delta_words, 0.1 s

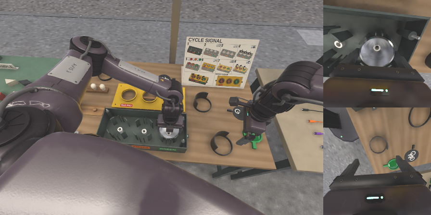R 310 518 224, 0 100 0, 30 0 95, 110. L 38 676 287, 0 100 1, 100 0 -8, 102. Base. Camera 748, 0 85 53, 100 0 0

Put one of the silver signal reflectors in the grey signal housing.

R right 0 L right 0 tipaway 0 open 8
